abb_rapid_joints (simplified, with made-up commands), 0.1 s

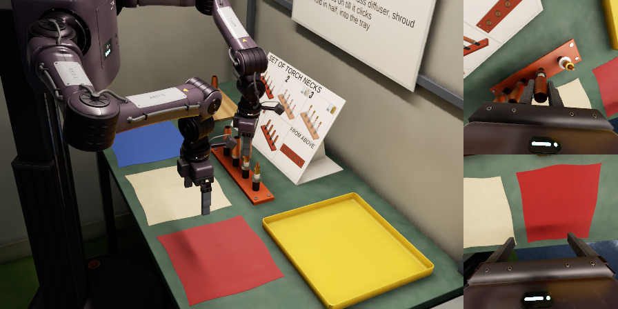R joints 79 60 -94 115 -80 -11 116, 400 -244 161, 0 0 -100, 49 -87 0, 110. L joints 88 15 -112 78 -67 3 148, 512 62 118, 0 0 -100, -10 -100 0, 27. Torso joints 848. Base. Camera 550 -1287 970, -5 84 -54, 100 8 3
T_ROB_R: MoveAbsJ [79.2,60.0,-93.7,115.4,-80.2,-10.7,115.6], v10, fine, tool0;
T_ROB_R: g_MoveTo 110.0;
T_ROB_L: MoveAbsJ [88.3,15.4,-112.2,78.3,-67.4,2.6,148.1], v10, fine, tool0;
T_ROB_L: g_MoveTo 26.8;
Set_torso [847.7];
Set_base [0.0,0.0,0.0];

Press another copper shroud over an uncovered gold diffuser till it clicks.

T_ROB_L: MoveAbsJ [87.8,15.3,-112.3,77.9,-67.0,2.2,147.9], v40, fine, tool0;
T_ROB_L: g_MoveTo 23.9;
